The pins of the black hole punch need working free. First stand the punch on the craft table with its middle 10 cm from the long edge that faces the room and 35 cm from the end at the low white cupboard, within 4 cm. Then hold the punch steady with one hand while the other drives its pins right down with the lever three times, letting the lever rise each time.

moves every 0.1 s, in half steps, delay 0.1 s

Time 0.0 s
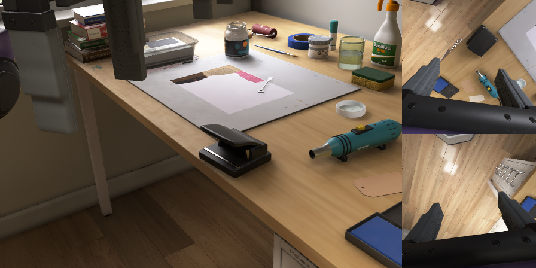C527 R475534334500600500536500593094e410499284 L501540435500600500536500593094e425486398

hold
L499520506499506497500
L501552514497514494500e508504489
L503588524492522489500e521510477
L504612531490528485500e537516468
L504628539491532482500e542514484
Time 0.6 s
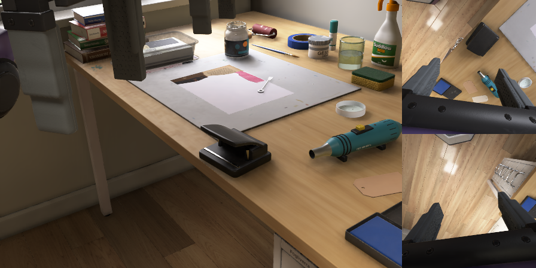C527 R475534334500600500536500593094e410500284 L501549437504600497543501590094e426486397

L504636540491534479500e548514498
L503640542491536479500e554514517
L501642541491536479500e566518530
L501638541490536481500e564518550
L502632539491534482500
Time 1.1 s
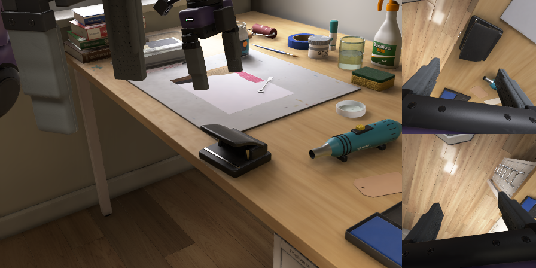C527 R475534334500600500536500593094e410499284 L502576445515598487564500577094e436489397

L502618535493530483500
L500604530492526485500
L500576521495520488500
L501546512
hold
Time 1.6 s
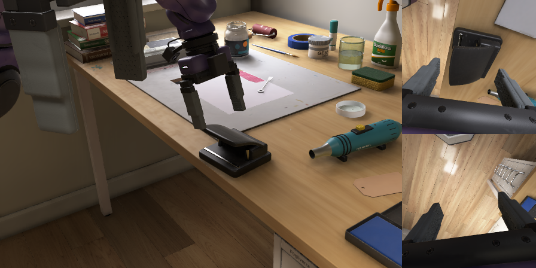C527 R475534334500600500536500593094e410500284 L502597451521595478577497564094e446493413

hold
hold
hold
L501500498
L508494493504500493500
L518494487509500487500e491494479
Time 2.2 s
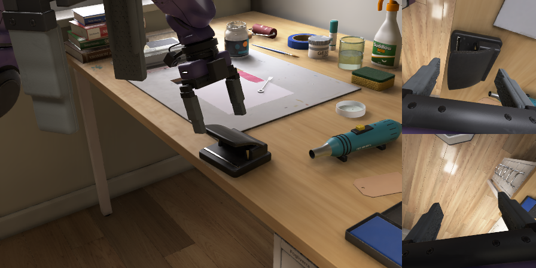C527 R475534334500600500536500593094e410500284 L502599451522595478578496563094e446493415

L525510482e502500483
L528534481506500492500e520512497
L526550484e531518510
L524552488
L518546491
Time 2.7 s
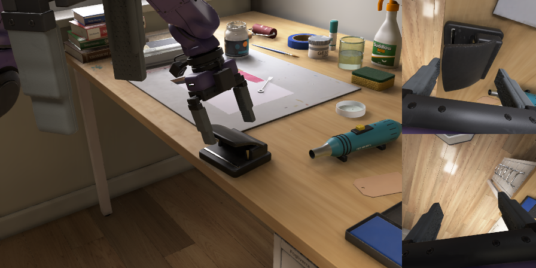C527 R475534334500600500536500593094e410500284 L507603448528595483577489562094e448494414

L512538490
L508532493498500504500
L506526494495500504500
L504516497495500504500
hold
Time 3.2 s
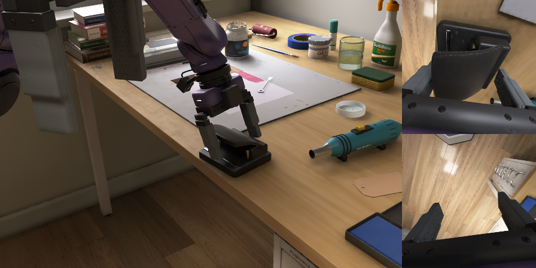C527 R475534334500600500536500593094e410499284 L509611447526595481578491562094e453497417

L500502500
hold
hold
hold
L500500500500500500460
L500500500500500500460
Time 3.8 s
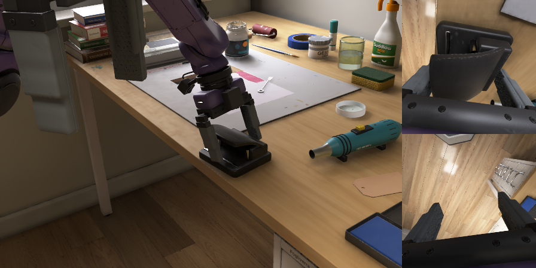C527 R475534334500600500536500593094e410499284 L509611447526595480578492562094e454498417

L500500500500500500490
L498500499500500500490
L498494499500500500490
L498484499
L500474500
L500468500
L500470500
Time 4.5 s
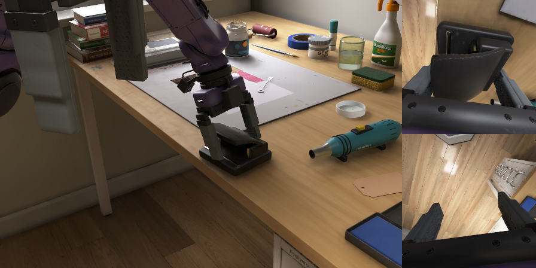C527 R475534334500600500536500593094e410499284 L509610447525595480578492563091e453498417

L500478500
hold
hold
hold
hold
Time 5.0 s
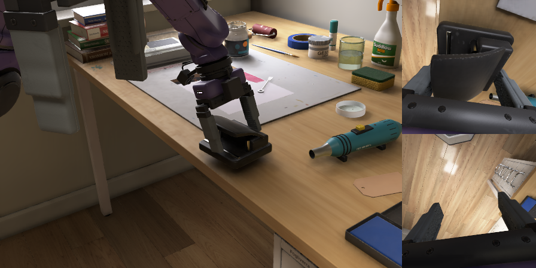C527 R475534334500600500536500593094e410499284 L510606447525595480578492563091e451496416

hold
R507512513506502497460 L519486472500512500500e505502482
R517526527514502491460 L539474444500524500500e507504470
R527540539520504488460 L557468417500534500500e511506463
R533546545523504487460 L566472406500538500500e514510465
R535550553526506484460 L568488400500540500500e525520470
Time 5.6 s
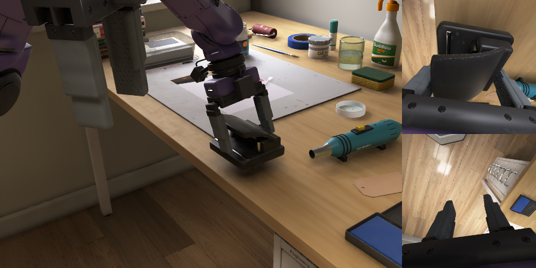C527 R478539338504600507537492593035e412501282 L516603438522595477585492552091e452497412

R536550560529506484480 L569506399498540499500e535528476
R539554564530506482500 L565524408498538499500
R540556562532506483500 L556532419499532497500
R540556562532506483500 L538536445501522498500
R540554562532506483500 L520532470
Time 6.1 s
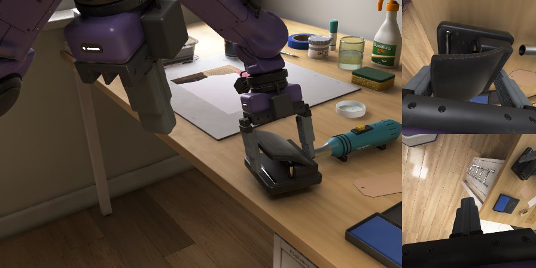C527 R486549350515596525539471587000e418509277 L529606420516595472595492529091e459502407

R538552561530506482500 L507528488
R536550560529506484500 L502520496498502499500
R535546554527504483500 L498514499
R532544551526504484500 L500508500500500500510
R529538543523504487500
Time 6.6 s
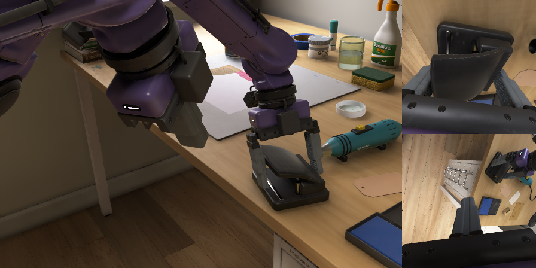C527 R493560362527587542538450578000e424518274 L531611418515595471596492525091e463506407

R523534537519504490500
R518522525
R509512514507502495500
hold
R500502500501500498500
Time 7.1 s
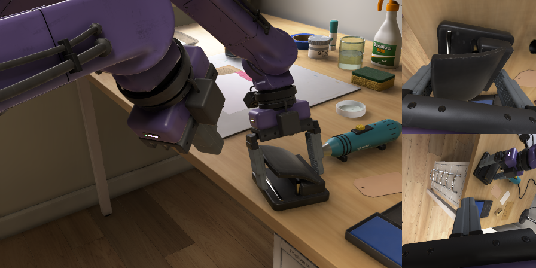C527 R497565368532580550536440572000e428524274 L531611417515595472596492526094e463506407

hold
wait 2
R500506500e499502502 L500498500e497504496
R500514500e499510502 Le493508496
R500522500e499520502 L500500500e489514494
R500522500e499522502 Le488514496
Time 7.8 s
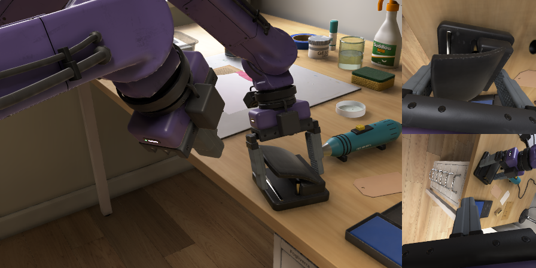C527 R497566368533580550536440572000e428525274 L531611418515595472596492526094e463506407

R500516500
hold
hold
hold
R511514517510502494500 L493498521487502495500
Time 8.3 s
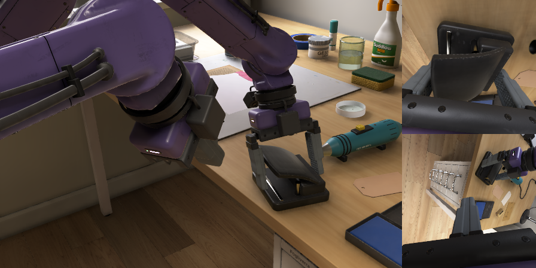C527 R497569368533580550536440572000e427527274 L531611418515595472596492526094e461508406

R523530533519504490500 L487496545475504491500
R535544550527506483500 L481492569462504487500
R540552562533506481500 L478492581457506484500e482510637
R541556567536506478500 L479490579458504485500
R543560568540508476500 L480490571464504488500
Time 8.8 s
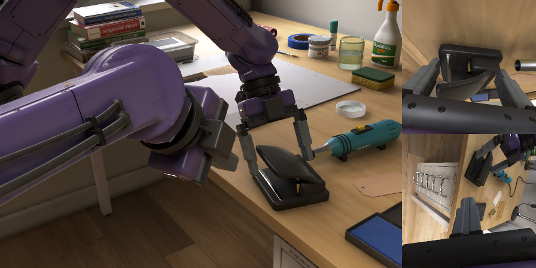C527 R502576376541569560532428561000e430534274 L528610428521586453596490525094e459508423

R546560567543508475500 L490490553475504491500
R545560569543508475500 L494490537485502494500
R545558569542506477500 L503492524492502498500
R540554569539506478500 L509494514495500504462
R540546566535504480500 L520498509494500511500
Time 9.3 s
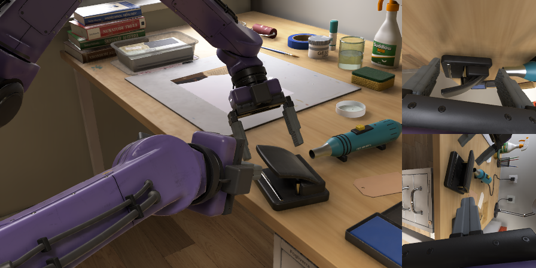C527 R512588389554543573522410537000e436547279 L526608437524577441596489525094e456512438

R541540560533506481500 L528502503493500517500
R541530551526506484500 L529504502493500517500
R538524543521506486500 L526506498495500513500
R536516539516504491500 L516508495
R533512536514504491500 L510512489
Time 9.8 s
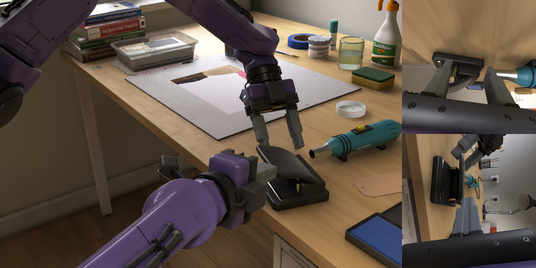C527 R519594401559522578512402518000e438572289 L531609438517577438597499525056e461517440

R531508532510504494500 L507514488
R526506527509504496500 L503516486
R519504519506502497500 L502516488
L500514487
hold
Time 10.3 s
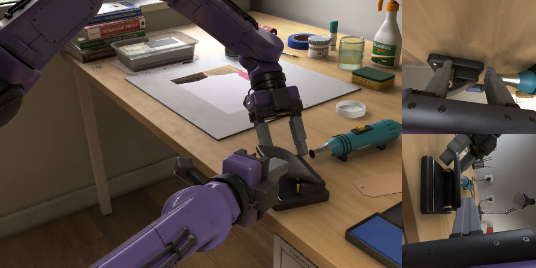C527 R525596407561515578509401511000e436578300 L532612436516577438597500525056e463520440

hold
hold
hold
L498500499500500500460
L500500500500500500460
L500500500500500500460
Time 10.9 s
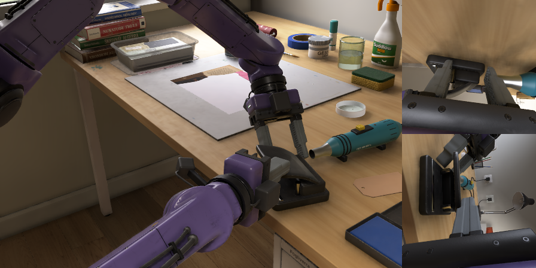C527 R525596407561514578509401511000e436578301 L532613435516577438597500525054e463520440

L500500500500500500490
L500500500500500500490
L500500500500500500490
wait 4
R496514498
R495530497 L502502501
R492546498 L502504501
R490558497 L504506502
